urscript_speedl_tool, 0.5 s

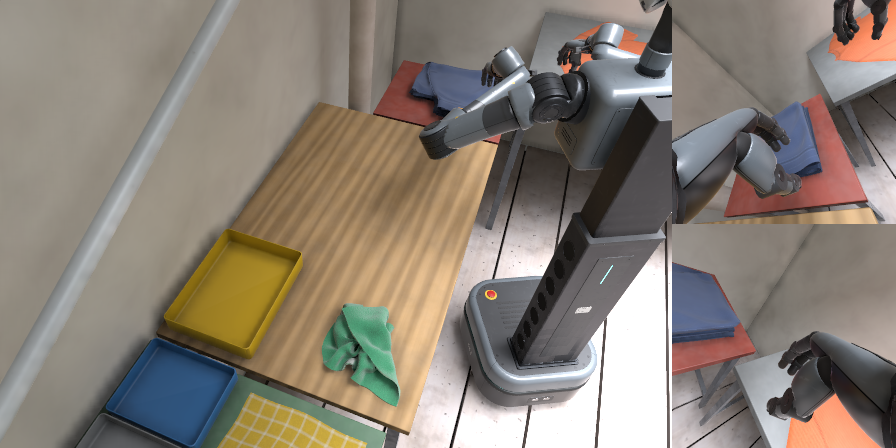R 816 1040 1651, -2 99 10, -18 -11 98, 46, tips 17 15 124, 26 78 125, 6 78 124, -15 78 121. L 533 1041 1518, 1 99 11, -8 11 -99, 47, tips 17 -15 124, 26 -78 125, 6 -78 125, -15 -78 121. Base. Camera 1234, 0 75 66, 100 0 0

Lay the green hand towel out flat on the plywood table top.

speedl(in_tool([0.000, 0.000, 0.000, 0.00, 0.00, 0.00]), a=5) # right
rq_move(132) # right
set_thumb([0.000, 0.000, 0.000]) # right
set_index([0.000, 0.000, 0.000]) # right
set_middle([0.000, 0.000, 0.000]) # right
set_ring([0.000, 0.000, 0.000]) # right
speedl(in_tool([0.000, 0.000, 0.000, 0.00, 0.00, 0.00]), a=5) # left
rq_move(131) # left
set_thumb([0.000, 0.000, 0.000]) # left
set_index([0.000, 0.000, 0.000]) # left
set_middle([0.000, 0.000, 0.000]) # left
set_ring([0.000, 0.000, 0.000]) # left
set_base([-0.294, 0.008, -0.108])
